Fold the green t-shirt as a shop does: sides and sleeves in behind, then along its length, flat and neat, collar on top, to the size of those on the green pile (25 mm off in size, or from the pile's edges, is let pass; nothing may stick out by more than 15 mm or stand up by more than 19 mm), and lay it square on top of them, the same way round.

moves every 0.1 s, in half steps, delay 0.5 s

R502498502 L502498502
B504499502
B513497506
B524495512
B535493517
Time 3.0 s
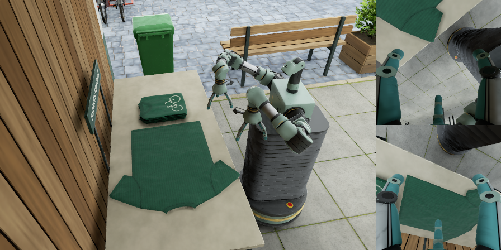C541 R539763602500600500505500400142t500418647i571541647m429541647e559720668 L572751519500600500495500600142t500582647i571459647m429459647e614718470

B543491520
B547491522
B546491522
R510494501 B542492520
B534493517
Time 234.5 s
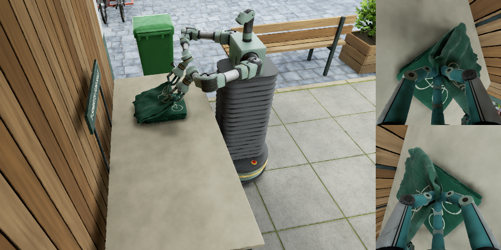C541 R456790705443581490580558513005t500487645i507504643m491504644e491723779 L466790652443582490420442486002t500513645i507495643m497495642e524722595

R524530505501500492500e500520500 L524530505503500492500
R522528504501500494500 L524528503
R522526504501500494500 L522526502501500494500
R520524504501500494500 L520524502501500494500
R520522504501500494500 L518522504501500494500
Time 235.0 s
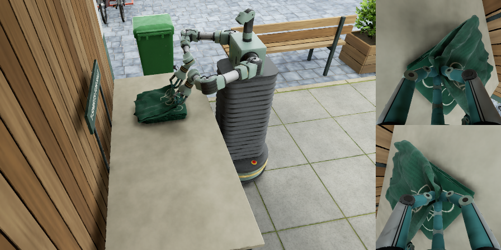C541 R462797706447585491583553514005t500487645i507505643m491504644e491726778 L471797652448585491417447486002t500513645i507495643m497495642e524726595

R518520504 L516520504501500494500
R516516502500500496500 L514516504
R510510501 L512510501
R506504501
hold
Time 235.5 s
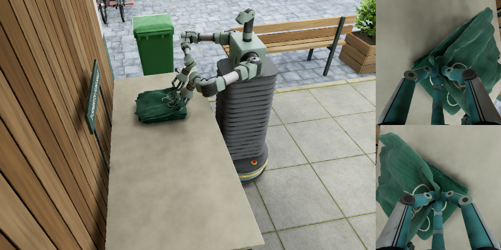C541 R466803706451587492586549514005t500487645i507505643m491504644e491730778 L475803653451587492414451485002t500513645i507495643m497495642e524729595

hold
hold
hold
R504500502 L504500502500500498500
R506504503500500498500 L506504503
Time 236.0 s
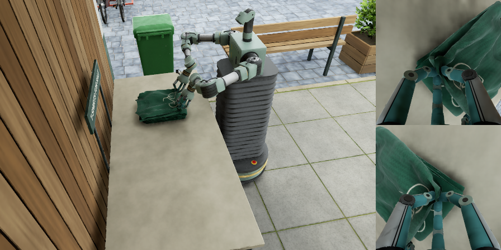C541 R468807707453588492587547514005t500487645i507505643m491504644e491732778 L477807654454588492413453485002t500513645i507495643m497495642e524731595

R510508501 L508508503
R512510501502500496500 L510510501500500498500
R512512501 L512510501500500496500
R514512504502500496500 L514512502
R514514504500500496500 L514514502500500496500
R516514504500500496500 L516514504500500496500
R516514504500500496500 L516514504
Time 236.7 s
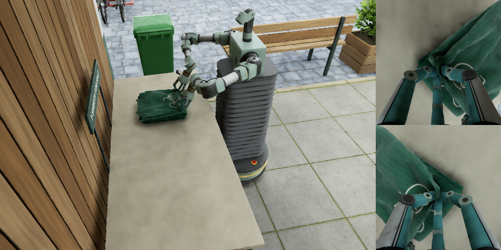C541 R468808707454589492587546514005t500487645i507505643m491504644e491733778 L478808654454589492413454485002t500513645i507495643m497495642e524732595

R516514504 L516514504
R516512504 L516512502500500498500
R516512502500500498500 L516510502
R514510502 L514508502500500498500
R512508501 L512508501
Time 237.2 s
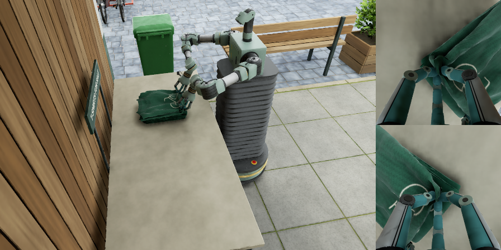C541 R471811707456590493588544515005t500487645i507505643m491504644e491735778 L480811654457590492411456485002t500513645i507495643m497495642e524734595

R510504503500500498500 L508504501500500498500
R506502503 L506502501
hold
hold
hold
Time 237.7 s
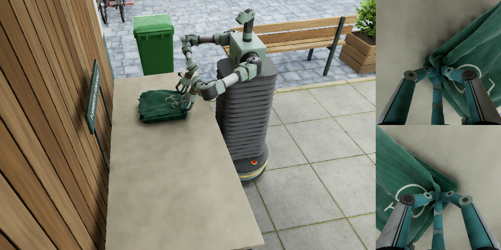C541 R473814708458590493589543515005t500487645i507505643m491504644e491737778 L482813654458590492411457485002t500513645i507495643m497495643e524736595

Rt500520489i478486483m524487482 Lt500480489i480513485m518513485
Rt500518490i480488485m522488484 Lt500483491i484511489m514511489
Rt500516491i483489487m519490486 Lt500485492i486509490m512510490
Rt500508496i492495495m510495494 Lt500492496i494504496m503505496
R502496500t500498501i504501502m498502501 Lt500501500i505498502m492498502
Rt500495502i509504503m493504502 Lt500505501i509496503m488496503
Rt500494502i509504503m492505503 Li510497504m488496504
Rt500495501i508503502 L502496502t500503501i508498503m490497503
Rt500493501i506503501m495503501 Lt500505500i506498501m493497501
Rt500497500i503501500 Lt500504500i503498500m497499500
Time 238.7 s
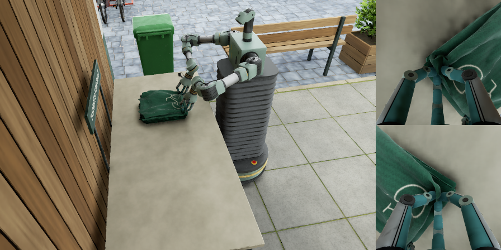C541 R474814708458591493589542515006t500487645i507506644m491505644e492737778 L483814654458591493411458485004t500514646i507494643m495494643e524736595

Rm499501500 Lt500502500
L502496500i500500499m501500500
R504496500t500498500i502502500m498502500 Lt500502500i502499500m498499500
L504496500i502499500
R506496501t500496500i504502500m496502500 Lt500504500i504498500m496498500
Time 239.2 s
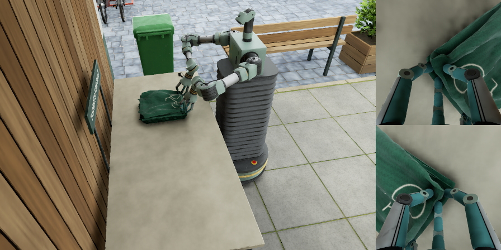C541 R474814708458591493589542515026t500478647i518511647m482510647e492737778 L483814654458591493411458485026t500521647i518490647m481489647e524736595

L506496501i503498500
Ri502501500
R504496502
hold
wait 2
R508498501500500498500 L508498503500500498500
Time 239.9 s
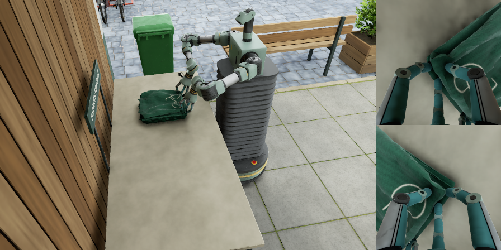C541 R474814708458591493589542515035t500474647i522513647m478513647e492737778 L483814655458591493411458485035t500526647i522488647m478488647e524736595

R514498502500500496500 L514498504500500496500
R520500502501500492500 L522498504503500492500
R526500505501500490500 L526500505503500490500
R528502505501500488500 L528502505503500488500
R530502505503498488500 L528502505501500488500
R530502505503500490500 L530502505501500490500e498496502
R530500505501500492500 L530500505501500492500
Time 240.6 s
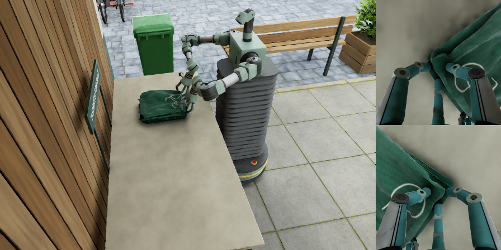C541 R475814708459591493590542515036t500474647i523513647m478513647e492737778 L484814655459591493410459485036t500526647i523487647m477487647e524736595

R530500505501500494500 L530500505501500492500
R530498505501500494500 L530498505
R528496505501500494500 L528496505501500494500
R526494505501500492500 L526494505501500494500
R520486504t500500499e498484498 L520486502501500492500
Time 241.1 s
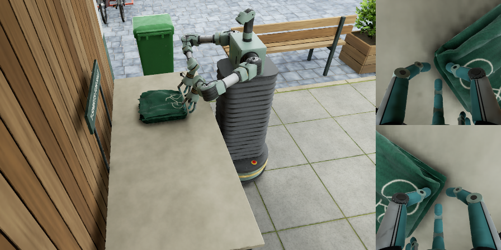C541 R480815709466594494592535516036t500474647i523513647m478513647e492737778 L489815656466594494408465484036t500526647i523487647m477487647e525736595

R516478502501500494500e498482502 L516478504
R508468501501500494500 L508468501501500494500
R504462500 L504462500
R498456500t500501500 L498456500
R494450499502500498500 L494450499500500498500
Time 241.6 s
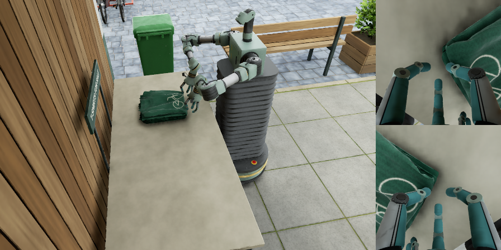C541 R485815710470595495594531516037t500473647i523513647m478513647e492738779 L495815656470595495406469484036t500526647i523487647m477487647e524736595

R490444499502500496500 L490444499500500496500
R486440498 L488440499
R484438496500500496500 L484436498500500496500
R482434496 L480434498
R478432498500500498500 L476434495
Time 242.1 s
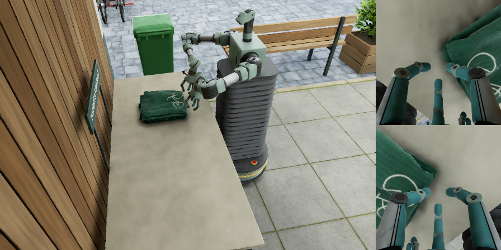C541 R487809710473596495595527516037t500473646i523513647m478513647e492733779 L496809657473596495405473484036t500526647i523487647m477487647e525732594

R474432499 L475432493
R468432498 L471432491
R462434500 L465432488
R458434501 L461434486
R453436503 L458436483
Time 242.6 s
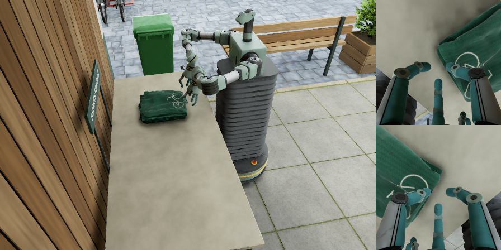C541 R484798709475597496595525516036t500474646i523513647m478513647e492726780 L493798656476597495404475484036t500526647i523487647m477487647e525724593

R451440503 L456440481
R449442504 L454442481
R449448504 L452448478
R449450504 L452452478
R451456505 L454456479
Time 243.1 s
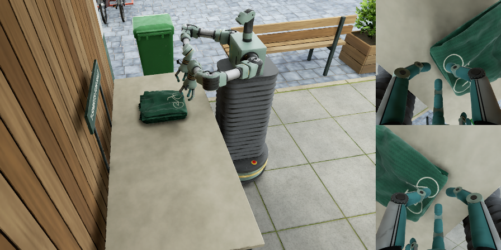C541 R477786709476597496596524516036t500474646i523513647m478513647e492717781 L487786654476597495404476484037t500526647i523487647m477487647e526716593

R453460505 L458460481
R457466505 L462466482500500500500
R463472504 L466470484
R475480503 L477480489
hold
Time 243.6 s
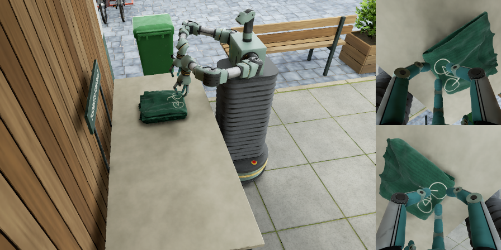C541 R467775710476597496596524516036t500474646i523513647m478513647e493711781 L477775650476597495404476484037t500526647i523487647m477487647e527710593

hold
R500496500
hold
hold
R498498500t500498501i502501500m498501500 L498498500t500502500i501499500m498499500
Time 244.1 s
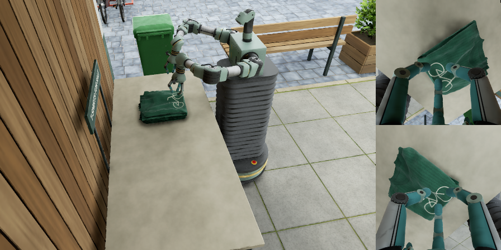C541 R459769711476597496596524516036t500474646i523513647m478513647e494708780 L469769647476597496404476484036t500526647i523487647m477487647e527707594

R494498499t500496501i504502500m496502500 L494498499t500504500i503498500m497498500
R488498499t500496500 L488498499m497498500
R484498498 L484498498t500503500i503498500m497498500
R482498496t500496500i503502500m497502500 L482498498t500504500i504498500m496498500
R480498496t500497500 L480498496
R478498496t500495500i505503500m495503500 L478498496t500505500i505497500m496497500
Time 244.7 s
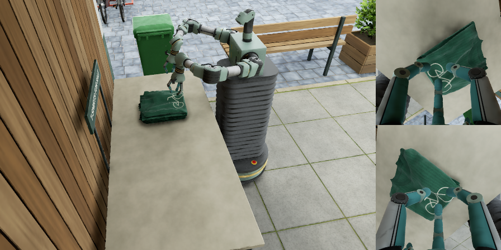C541 R457768711476597496596524516038t500473647i523514647m477514647e494707780 L468768646476597496404476484038t500527647i523486647m476487647e527707594

R476498497t500497500i503502500m497502500 L476496495t500503500i503498500m497498500
R474498497t500494500i505503500m494503500 L474496497t500506500i505497500m495497500
R474498497t500497500i503501500m497502500 L472496497t500503500i503498500m497498500
R474496495t500493500i506503500m494503500 L472498495t500506500i506497500m494497500
R474496495t500497500i503502500m497501500 L472498495t500503500i503498500m497498500
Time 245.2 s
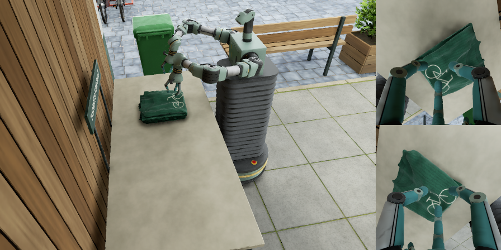C541 R454769710476597496596524516049t500467647i528516647m472516647e493708778 L465769646476597496404476484050t500533647i528484647m472484647e526707596

R472496495t500493500i506504500m494504500 L474498495t500507500i506497500m494497500
R474498495t500497500i503502500m497502500 L474498495t500503500i503498500m497498500
R474498495t500493500i506504500m494504500 L476496495t500507500i506497500m494497500
R476498495t500497500i503502500m497502500 L478496496t500503500i503498500m497498500
R478498498t500494500i505503500m495503500 L478496498t500506500i505497500m495497500
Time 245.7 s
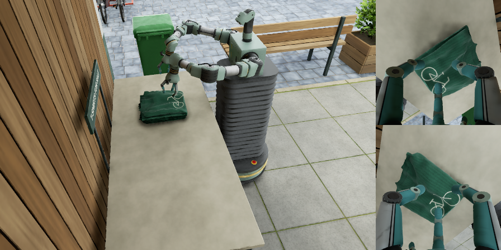C541 R448769709476597496596524516064t500460647i534520647m466520647e492708776 L459769645476597496404476484064t500540647i535480647m465480647e524707598

R482498498t500497500 L480498498t500503500
R484496498t500495500i505502500m496502500 L484498498t500505500i504497500m495497500
R486496498t500497500 L486498496t500503500
hold
L496496500
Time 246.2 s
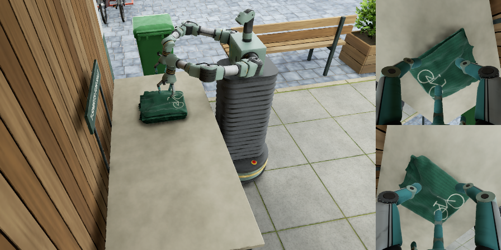C541 R443769708476597496596524516078t500453647i540524647m460523647e492709772 L454768644476597496404476484078t500547647i541477647m460477647e522708601

hold
hold
hold
R498498500498506500500 L496498502504494502500
R492498499494514501500t500501500i499500500m501500500 L490498501506486503500t500499500i500501500
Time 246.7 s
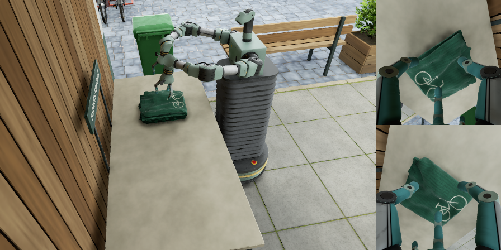C541 R439768708476597496596524516088t500448647i545526647m456526647e491709770 L450769643476597496404476484088t500552647i545474647m455474647e521708603

R486500498492520501500m500500499 L484500500508480505500m501500500
R482500498490524501500 L480500500508476505500
R480500500490526501500 L478502502509474505500t500496499i495503499m505503499
R480502498488528503500m501499500 L476502501511472505500t500499500i500500499m500500499
R478502500488532503500m500500501 L474504501511468507500i500499500m500501500
R478504498486534502500m501499501 L474504501511466507500i501499500
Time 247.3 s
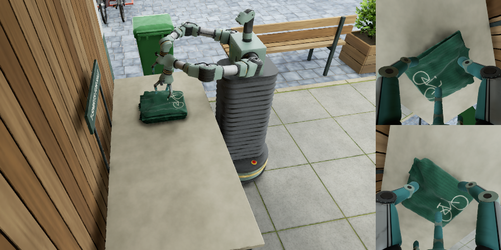C541 R438769707476597495596525512088t500448647i545526647m456526647e491709770 L449769643476597496405475480088t500552647i545474647m454474647e520709603

R476506499486536502500t500504499i495497499m506497499 L472506501513464508500
R476508497486536502500t500502500i498499500m501500500 L470508501513464508500t500499500i499501500m502501500
R476510497485538504500t500505499i495497499m505497499 L470510503515462510500m501500500
R476512497483540504500t500500501i501501500m498501500 L470512503515460510500
R474514497483542504500t500499500 L470514503515458510500
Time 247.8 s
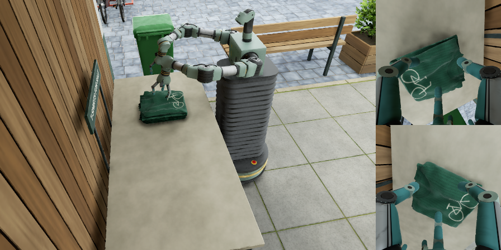C541 R434769707474596493596526492087t500448647i545526647m456525647e491712769 L444769643473596498412474460085t500550647i544475646m456475646e519711605

R476514497482544502500t500499500i501501500m498501500 L470516501515456510500i499501500m501500500
R474518497481546504500 L470518501515454510500t500496500i494503500m506503500
R474518497481546504500t500501500i499499500m501499500 L470518501517454510500t500499500i499500500m501500500
R476522497481546504500m500500501 L472520501517454510500t500495500i495503500m505503500
R476522497481548504500t500501500i499499500m501499500 L472522501517452510500t500500499i501499500m499500500
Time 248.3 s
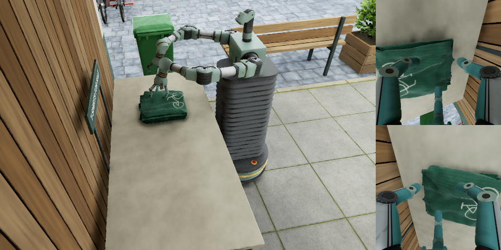C541 R428772706470595490590525465079t500452647i541524646m459524646e490716768 L437772644468595500427475437084t500550647i543475646m457475647e517715607

R478524498479548504500 L472524501517452512500t500501500
R478524498479550504500 L474526501517452510500t500501500i502499500
R478526500479550504500t500501500 L476526499519452512500i501500500
R480528498479550504500i499500500m501500500 L478528500519450510500i499501500m501501500
R482528498481548504500t500504500i494497500m506497500 L480528500519450510500t500499500i499500500m501500500
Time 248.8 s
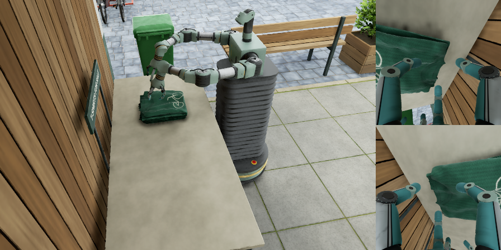C541 R423776705465593489574521436080t500452646i542524646m458524647e489721767 L430776644462593499451479415076t500546647i539477647m460477647e515721610

R484528496481548504500t500501500i499500500m501500500 L480530500517452510500i499501500
R484528496481548504500t500505500i495497500m505497500 L482528500517452512500t500495499i495503499m506503499
R486528496482546502500t500499500i501501500m498501500 L484530498515454510500t500499500i500501500m501500500
R486528498486536502500t500499500 L486528498513464508500
R488530499490524501500i502501500 L488530499509476505500
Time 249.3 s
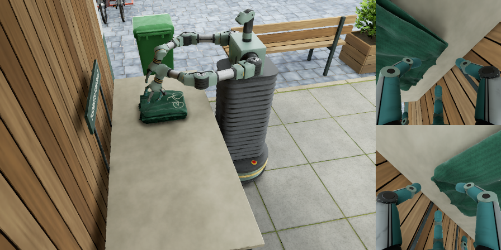C541 R418781705459590489548512413078t500453646i541524646m459523646e489727765 L425781644457590496483488402078t500547647i540477647m459477647e514727613

R490530499 L490530499i501499500
R490532497 L490532497m499500500
R492534499 L492534497
R492536499 L492536499
R494536499 L494536499
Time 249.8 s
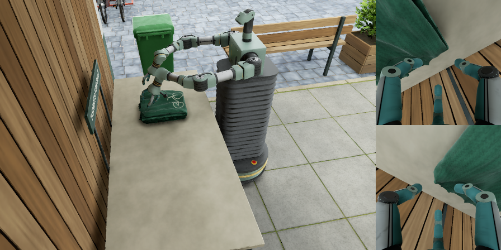C541 R414787704455589492520501402074t500454646i539523646m461522647e489733762 L421788643453588492513498401074t500545646i539478646m461477647e512733616

R496536500 L496538500
R496534500500500502500 L496534500
R496534500 L498534500
R498534500 L500532500
R498530500 L500530500
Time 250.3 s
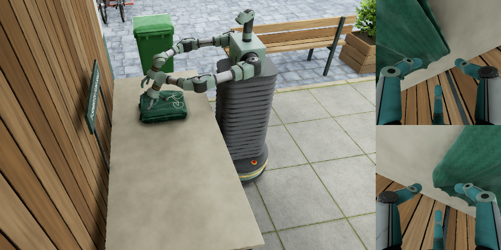C541 R411794704454589492517500401075t500454646i539523646m460523646e489738759 L418795643453588492517500401075t500546647i540477646m461477647e511737620

R500528500 L500526498
R500524500 L502524500
R502516500 L502516500
hold
hold
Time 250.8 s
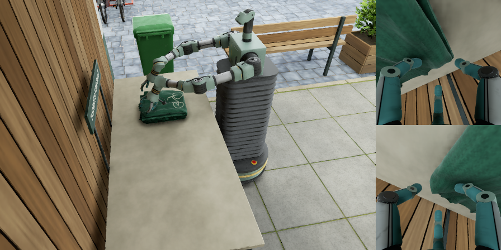C541 R410802704454588492517500401075t500454646i539523646m460523646e490742756 L416802643453588492517500401075t500546647i540477646m461477647e511742623

Ri501500500
hold
hold
hold
hold
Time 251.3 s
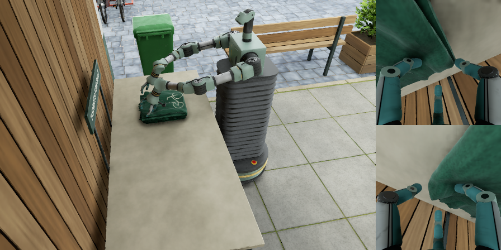C541 R409806704454588492517500401075t500454646i539523646m460523646e490745755 L416806643453588492517500401075t500546647i540477646m461477647e511745625

hold
Li500500501
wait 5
Li500500499
Rt500503500i498499500m502499500 Lt500498500i497501499m502501500
Rt500505499i494497499m506496499 Lt500495499i494503498m506504499
R504498502t500502500i498499500m502499500 L506498501t500498500i498501500m502501500
R504500502t500504500i495497500m505497500 L506500499t500495499i495503499m506503499
Rt500512498i486492497m514492497 L506502499t500488498i485509497m515509496
R504502502t500504500i497498500m503498500 Lt500496500i497502500m503502500
Rt500507499i492495498m509495498 L506500501t500493500i491505499m509505499
R506502503t500499502i502501502m498501502 L506500501t500501501i503499502m497498502
Rt500503500i495497500m505497500 L506502501t500497500i496503500m504503500
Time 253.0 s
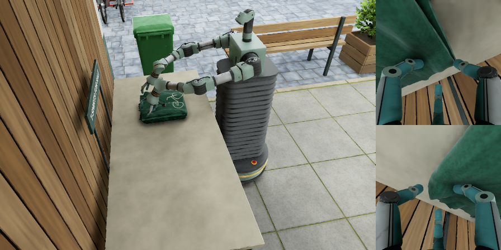C541 R409806704454588492517500401068t500458646i536521646m464521646e490745755 L416807643453588492517500401067t500542646i536479646m464479646e511745625

R506502503t500500501i501500502m499501502 Lt500488497i485509495m515509495
Rt500505499i495497499m506497499 L506502501t500479493i474515488m526515488
R504502502t500514496i485491494m516491494 Lt500475490i471516484m529516484
Rt500504500i497498500m503498500 L506500501t500483493i482510490m518510490
R504500502t500502502i501500502 L506500499t500494500i494503500m506503500
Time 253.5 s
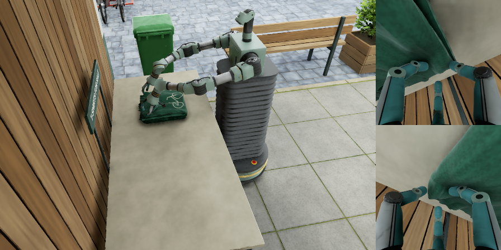C541 R409807704454588492517500401049t500466646i528516645m473516645e490746755 L416807642453588492517500401047t500534646i527484645m473485645e511745625

R506500501t500501500i498499500m502499500 L506500499t500499502i500500503m501500503
R506500503t500515494i482489491m519489491 L506500499t500500502i501499504m499499503
R506500503t500520491i475486486m526485486 L506500501t500498501i499500502m501500502
R504500502t500499502i503502503m497502503 L506500501t500500501i501499502m499499502
R504500502t500494504i507504506m493504506 L506502501t500502502i505497504m495497504
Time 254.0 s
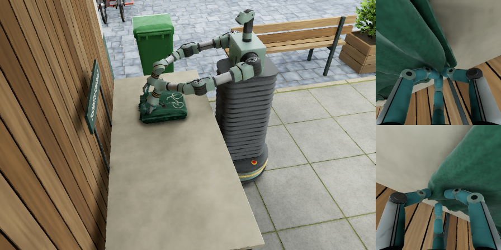C541 R409808704454588492517500401028t500476644i518511643m483510643e490746755 L416808642453588492517500401001t500513639i505497636m495497636e511746625

R504502502t500504500i494497499m506497498 Lt500506503i508495505m491494505
Rt500519490i477487485m523487484 L506500499t500503503i505496504m494496504
Rt500522488i474485481m526485480 L506500499t500499500i498501499m503501499
R504500502t500518490m521489484 L506500499t500491496i488507494m513507494
R506500503 L506500501t500483491i479512486m522513486
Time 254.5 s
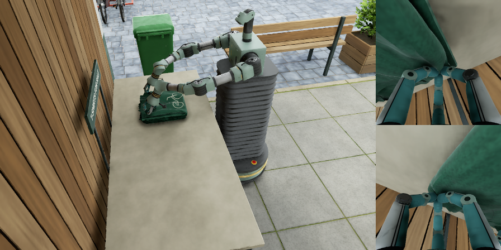C541 R410809704454588492517500401003t500487641i507503639m494503639e490747755 L417809642453588492517500401003t500513643i507496642m493496642e511746625

R506502503i479488483 L504500500t500479487i475515480m526515479
Ri478487483m521488483 L506500501t500480488i477514481m523513481
R504502500 L506502501i476514480
Rt500518489i478487482 Lt500480487m522512481
R504502500 L506502499
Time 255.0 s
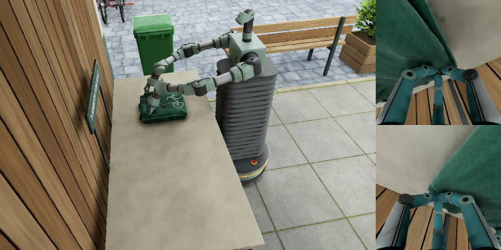C541 R410809705454588492517500401000t500489642i506504641m496502640e491747755 L417810642453588492517500401007t500514645i509495644m491495644e512747625

Rm522488482
hold
Ri477487481
Rt500519489
hold
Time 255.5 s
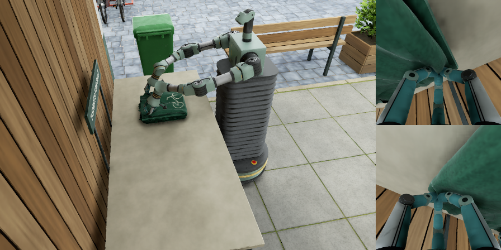C541 R410810705454588492517500401000t500489643i506504642m496502641e491748756 L417811642453588492517500401000t500510643i506496643m496498642e512747625

hold
Rt500519488i477486481
hold
L504496500
Rm523487481
hold
hold
Ri476486480
hold
L506496501
hold
Rt500520488
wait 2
Rm523487480
hold
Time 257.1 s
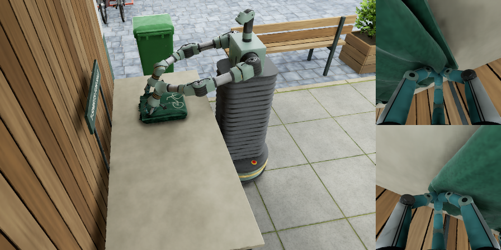C541 R410811705454588492517500401000t500489643i506504642m496502642e491748756 L417811642453588492517500401000t500510643i506496643m496498642e512748625

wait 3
R508490503 L508490501
R510486503 L512486501
R512478503 L514478500
R516476502 L518474500
R516470504 L518470500
R518468504 L520468502
R518466504 L520468502
R518468504 L520468502
R518470504 L520468502
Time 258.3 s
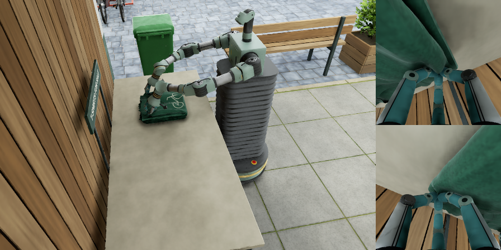C541 R410810705454588492517500401000t500489644i506504643m496502642e491747757 L418810642453588492517500401000t500510643i506496643m496498642e512747623

R516470504 L518470500
R514472502 L518474502
R512476501 L516478502
hold
R506490503
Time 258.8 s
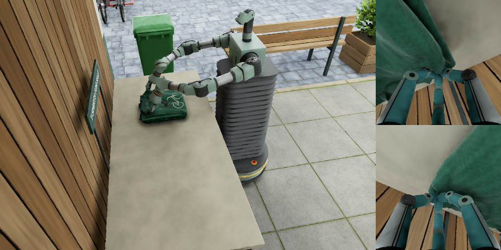C541 R413804706453588492517500401000t500489644i506504643m496502642e490744761 L421805642452588492517500401000t500510643i506496643m496498642e513744618

hold
hold
R504496500
hold
hold
